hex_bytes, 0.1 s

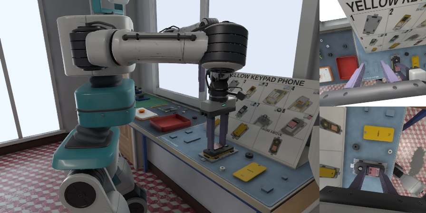R 195 359 728, 0 100 0, -84 0 -54, 49. L 198 203 922, 0 100 0, 54 0 -84, 60. Base. Camera 1187, -1 28 96, 100 3 0

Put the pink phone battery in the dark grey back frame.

803805828800800800A2E800800800800800800883800800800
